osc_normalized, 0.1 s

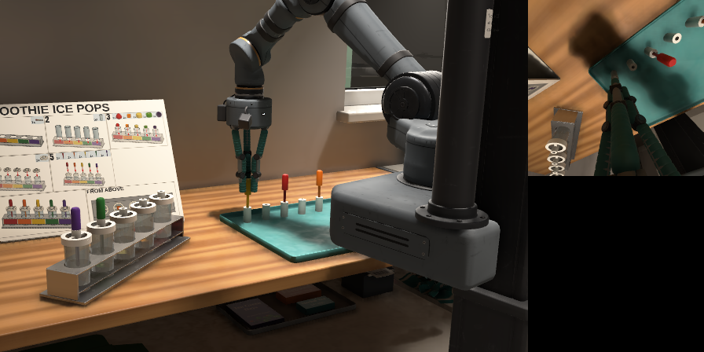R 599 -43 89, -1 1 -100, -4 -100 -1, 13. Base. Camera -497 865 445, 73 -64 -23, -65 -76 2

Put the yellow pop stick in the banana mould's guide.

[-0.002, 0.002, 0.062, 0.000, 0.000, 0.000, 0.88, 0.000, 0.000, 0.000]
